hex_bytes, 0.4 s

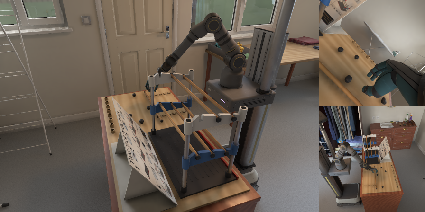R -56 574 1152, -14 99 -6, -94 -15 -31, 24, tips 13 21 105, 20 58 105, 5 57 105. Base. Camera 704, -1 51 86, 100 2 0

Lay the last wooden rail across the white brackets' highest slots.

7FB7DB9117FD7FB810B49800800800800800800800800800800800800
